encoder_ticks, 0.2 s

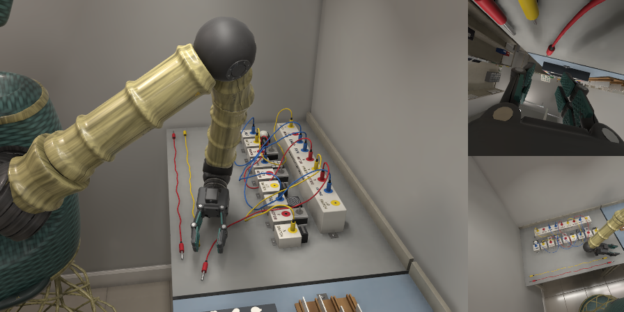R joints 128 13 27 124 -56 -96 10, 466 -271 70, -46 -80 -38, 87 -50 1, 50. Torso joints 583. Base. Camera 175 -1055 810, 36 78 -51, 91 -41 1
3506,2198,2352,3461,1408,956,2160,50,583,0,0,2048

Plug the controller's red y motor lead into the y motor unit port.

3503,2198,2352,3462,1406,962,2162,50,583,0,0,2048
